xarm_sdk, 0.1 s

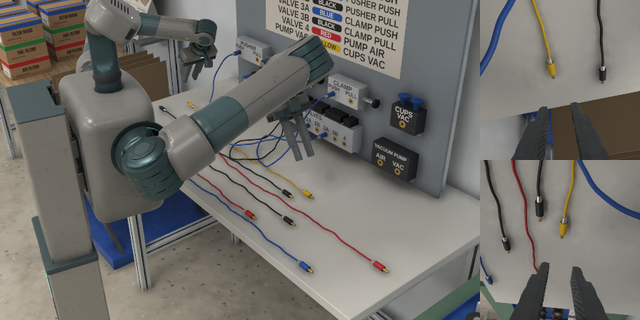R 569 -23 131, 6 -57 -82, 99 11 0, 30. L 486 668 134, -7 57 -82, -99 -12 0, 30. Base. Camera -188 -1260 979, 35 78 -51, 90 -43 -3
right.set_servo_cartesian([568.8, -22.9, 131.2, 179.9, 35.2, 96.2])
right.set_gripper_position(201)
left.set_servo_cartesian([485.7, 667.6, 133.7, 179.7, 35.0, -83.6])
left.set_gripper_position(201)
base.move(0.0, 0.0, 0.0)

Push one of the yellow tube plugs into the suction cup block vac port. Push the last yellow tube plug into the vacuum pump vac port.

right.set_servo_cartesian([567.4, -23.4, 74.2, 179.8, 35.0, 96.2])
left.set_servo_cartesian([491.8, 668.3, 75.1, 180.0, 34.9, -83.5])
base.move(0.0, -0.1, 0.0)
